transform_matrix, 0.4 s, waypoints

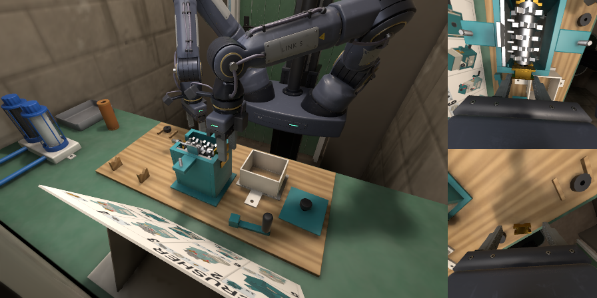R 372 -261 62, 0 0 -100, -50 -87 0, 85. L 545 -43 166, 1 0 -100, -100 1 -1, 43. Camera 917 147 513, -68 -37 -63, -46 89 -2
right matrix: 0.868 -0.496 -0.002 0.372 -0.496 -0.868 -0.002 -0.261 -0.001 0.002 -1.000 0.062; gripper: 0.085
left matrix: -0.013 -1.000 0.006 0.545 -1.000 0.013 -0.004 -0.043 0.004 -0.007 -1.000 0.166; gripper: 0.043

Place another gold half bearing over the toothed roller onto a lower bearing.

right matrix: 0.868 -0.496 -0.002 0.373 -0.496 -0.868 -0.001 -0.261 -0.002 0.002 -1.000 0.062
left matrix: -0.012 -1.000 0.004 0.545 -1.000 0.012 0.003 -0.043 -0.003 -0.004 -1.000 0.156; gripper: 0.033
